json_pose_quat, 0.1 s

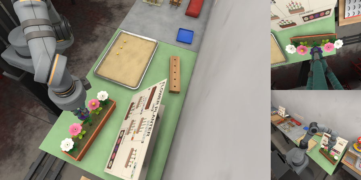R 445 -200 236, 0 0 -100, 51 -86 0, 13. Base. Camera 715 -353 871, -15 45 -88, 93 37 3
{"arm": {"position": [0.445, -0.200, 0.236], "rotation": [0.001, -0.964, -0.267, -0.003], "gripper": 0.013}, "base": [0.000, 0.000, 0.000]}

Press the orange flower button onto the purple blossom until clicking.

{"arm": {"position": [0.445, -0.200, 0.234], "gripper": 0.004}}
